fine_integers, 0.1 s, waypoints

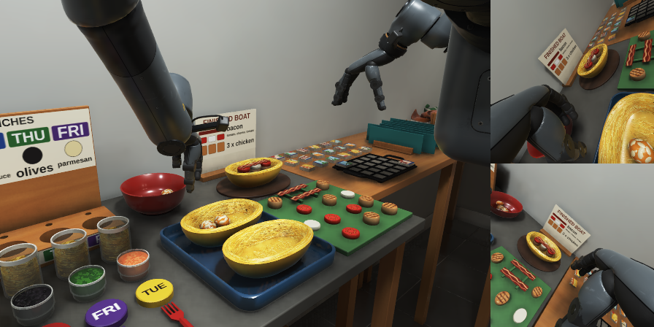R 450 -347 255, 0 0 -100, 100 0 0, 96, tips 17 -13 122, 29 106 123, 6 107 125, -18 107 121. L 605 62 118, 6 -4 -100, -71 70 -7, 38, tips 17 -19 124, 26 -74 125, 6 -74 125, -13 -40 66. Base. Camera 16 506 392, 66 -68 -31, -72 -70 1
44963,-34672,25544,-22196,-22209,12,9600,1682,-1272,12193,2906,10597,12349,560,10701,12461,-1797,10680,12108,60528,6194,11754,-12024,28608,-994,3821,1666,-1918,12380,2595,-7354,12462,560,-7423,12480,-1310,-4009,6624,0,0,0

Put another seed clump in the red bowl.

44975,-34588,25552,-22203,-22214,9,9600,1682,-1267,12195,2905,10594,12351,560,10697,12462,-1797,10676,12109,54230,5358,10693,-10852,29314,-434,3824,1582,-1870,12382,2639,-7355,12461,560,-7428,12476,-1312,-4012,6631,12,0,-1
